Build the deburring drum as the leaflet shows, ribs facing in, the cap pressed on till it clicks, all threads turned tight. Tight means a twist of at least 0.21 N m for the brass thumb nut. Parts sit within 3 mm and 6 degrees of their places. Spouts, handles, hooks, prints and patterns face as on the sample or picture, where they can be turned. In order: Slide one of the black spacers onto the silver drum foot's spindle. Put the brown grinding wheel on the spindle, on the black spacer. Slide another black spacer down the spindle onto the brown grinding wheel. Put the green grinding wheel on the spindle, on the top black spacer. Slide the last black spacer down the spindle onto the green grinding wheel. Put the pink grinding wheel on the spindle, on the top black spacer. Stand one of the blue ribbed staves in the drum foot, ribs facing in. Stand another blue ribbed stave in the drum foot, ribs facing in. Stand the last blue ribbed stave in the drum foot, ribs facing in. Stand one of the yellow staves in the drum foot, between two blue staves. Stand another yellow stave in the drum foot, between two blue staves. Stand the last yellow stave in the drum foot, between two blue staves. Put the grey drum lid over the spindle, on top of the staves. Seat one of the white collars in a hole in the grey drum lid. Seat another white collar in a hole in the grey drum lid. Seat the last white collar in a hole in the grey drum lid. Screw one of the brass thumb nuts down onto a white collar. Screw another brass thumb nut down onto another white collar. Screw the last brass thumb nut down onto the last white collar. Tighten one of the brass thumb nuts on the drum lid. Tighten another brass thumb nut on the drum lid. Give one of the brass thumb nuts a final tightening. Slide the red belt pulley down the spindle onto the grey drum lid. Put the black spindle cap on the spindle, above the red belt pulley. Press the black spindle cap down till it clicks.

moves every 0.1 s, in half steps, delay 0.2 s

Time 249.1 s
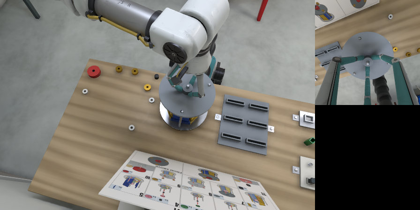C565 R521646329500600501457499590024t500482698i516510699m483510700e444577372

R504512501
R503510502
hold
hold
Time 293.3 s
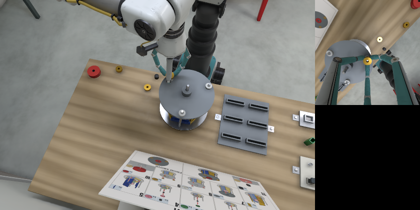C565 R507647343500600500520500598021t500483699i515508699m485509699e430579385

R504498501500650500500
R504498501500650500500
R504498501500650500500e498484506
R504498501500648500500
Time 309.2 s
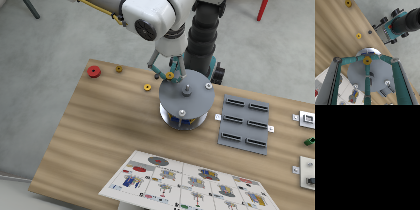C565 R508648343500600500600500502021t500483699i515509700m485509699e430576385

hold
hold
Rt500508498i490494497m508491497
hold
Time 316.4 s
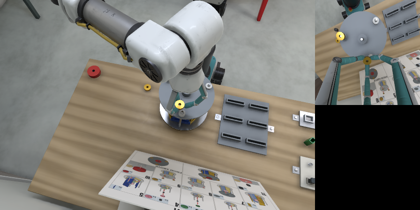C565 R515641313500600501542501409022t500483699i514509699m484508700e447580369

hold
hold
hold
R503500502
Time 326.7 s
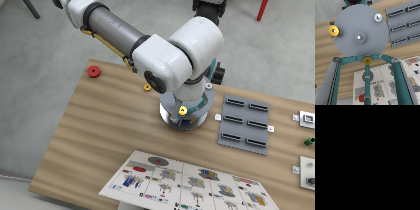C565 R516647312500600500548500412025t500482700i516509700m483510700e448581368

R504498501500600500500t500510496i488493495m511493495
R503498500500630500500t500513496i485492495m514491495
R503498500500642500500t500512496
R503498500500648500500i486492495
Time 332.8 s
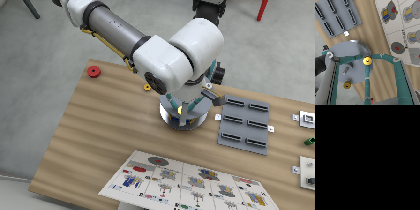C565 R516647312500600500412500453033t500477700i520511699m480512699e448579368

R502498501499360502500
R503498502500360500500
R503498502500360500500
R503498500500366500500
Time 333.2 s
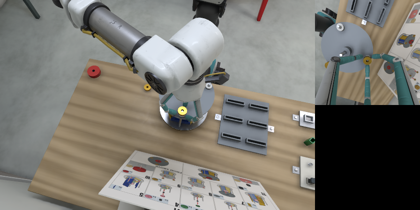C565 R516647312500600500470500405033t500477700i520511699m480512699e448580368

R503498500500402500500
hold
hold
hold
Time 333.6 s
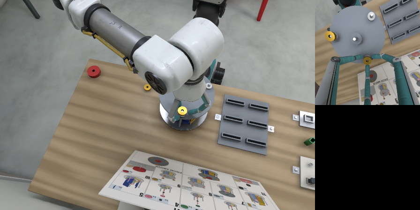C565 R516647312500600500541500409033t500477700i520511699m480512699e448582368

hold
hold
R503498502500502500500t500506500i496498500m504498500
R503498502500506500500
R503498502500512500500t500506500i496498500m504498500
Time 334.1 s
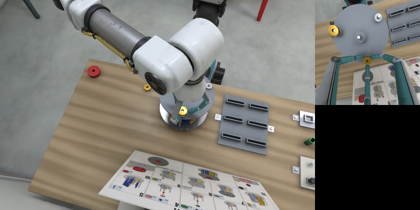C565 R516647312500600500549500413033t500477700i520511699m480511699e448582368

R502498501500526500500t500501499i496498500m504497500
R502498501500562500500t500502499i499500500m501499500
R502498501500600500500t500507498i494497498m505496498e500492500
R502498501500630500500t500511497i489494496m510493496
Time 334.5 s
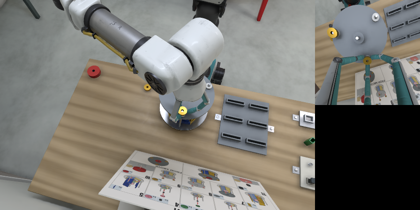C565 R516647312500600500541500409024t500481700i516509700m484510700e448582368

R503498502500642500500t500510497i490495496m509493496
R504498501500648500500m508492497
R504498501500648500500i491494497
R503498500500650500500m508491497
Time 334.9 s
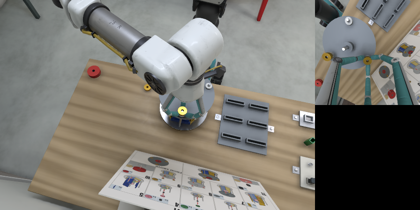C565 R516647312500600500474501403022t500483699i515509699m485510699e448581368

R502498501500650500500m509491496
R502498501500650500500i491494497
R503498502500648500500e498486503
R503498502502648501500t500510497i490493496m510491496
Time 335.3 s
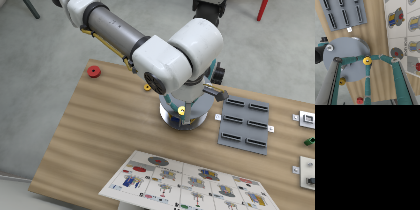C565 R516647312501600500411501454022t500483699i515509699m485510699e448580368

R503498502502648501500m510490496
R504498501500650500500i489493496
R504498501500650500500
R503498502500650500500m510489495
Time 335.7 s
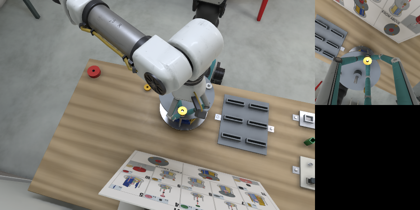C565 R516647312500600501406500534022t500483699i515509699m486510699e448578368

R503498502500650500500t500511497i488492496m511488495
R504498501500650500500i487492495
R504498501500648500500
R503498500502648501500
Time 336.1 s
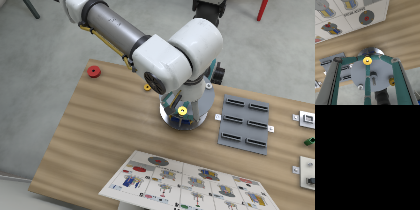C565 R516647312500600500462500593021t500483699i515509699m486510699e448577369

R503498500502648501500
R503498500502650501500
R503498500500650500500e500484503
R502498501500650500500
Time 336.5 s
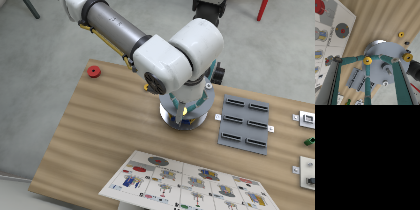C565 R516647312500600500542499591021t500483699i515509699m486510699e448575369

R503498502500650500500
R503498502500650500500
R502498501500648500500
R503498500500648500500i488491496m511488495
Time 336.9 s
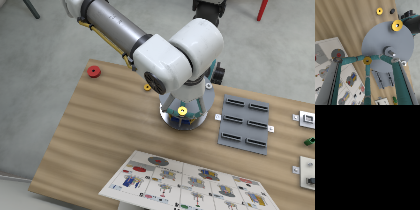C565 R516647312500600500595500530021t500483699i515509699m485509699e448573369

R503498500500642500500
R502498501500604500500
R502498501
R502498501500522500500
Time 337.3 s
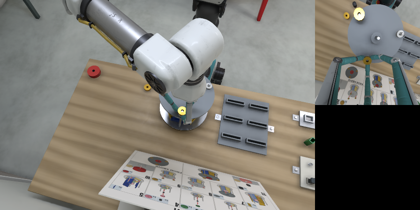C565 R516647312500600500587500452021t500483700i515508699m485509699e449571369

hold
hold
hold
R502498501500496500500t500506499i494496498m505494498
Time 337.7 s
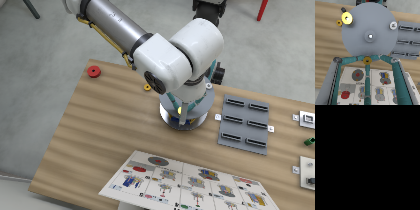C565 R516647312500600500578500438021t500483700i515508699m485509699e449570369

R502498501500486500500t500499500i500500501m500500501
R502498501500450500500i501500500m499500500
R502498501500410500500t500499500i501500500m499501500
R502498501500378500500t500498500i502500499m498501499
R503498502499366502500t500497500i502500500m498502500
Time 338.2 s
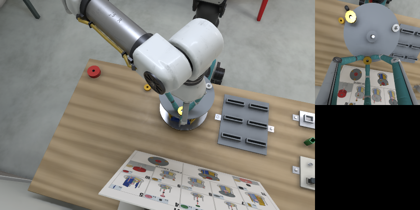C565 R516647312500600500586500449025t500481700i516510700m484509700e449570369

R503498502499362502500t500497500i503501500m498501500
R503498502499360502500m498501500
R503498502500360500500i501501500e498510499
R502498501500360500500
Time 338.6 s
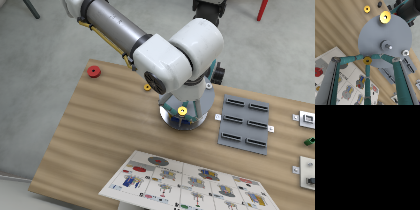C565 R516647312500600500598500520031t500477700i519510700m482511699e448573369

R502498501500360500500
R502498501500358500500
R503498502500358500500
R503498502500360500500
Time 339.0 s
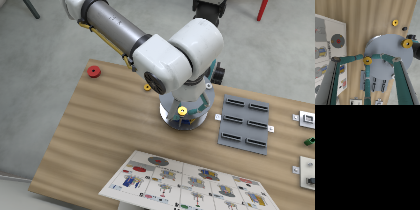C565 R516647312500600500555500583032t500477700i520511700m481512699e448574369

R504498501500360500500
R503498500499360502500
R502498501499360502500
R502498501500360500500
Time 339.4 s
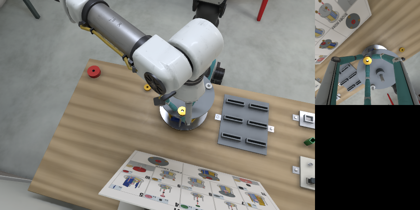C565 R516647312500600501481499598032t500477700i520511700m481512699e448576369

R503498502500360500500e496506502
R503498502500360500500
R503498502500360500500
R502498501500358500500
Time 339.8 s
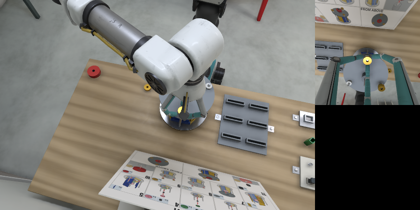C565 R516647312500600500417500556032t500477700i520511700m481512699e448578368

R502498501500358500500
R502498501500360500500
R503498502500360500500
R503498502500360500500
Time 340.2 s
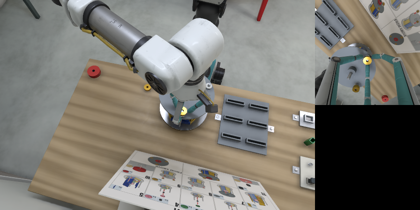C565 R516647312500600500402500481032t500477700i520511700m481512699e448579368

R503498500500360500500
R503498500500360500500
R503498500500360500500e500502500
R503498502500358500500
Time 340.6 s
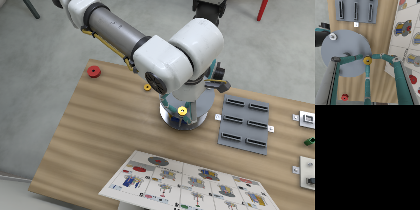C565 R516647312500600500443500418032t500477700i520511700m481512699e448581368

R503498502500358500500
R503498502500366500500
R502498501500404500500
R502498501500446500500
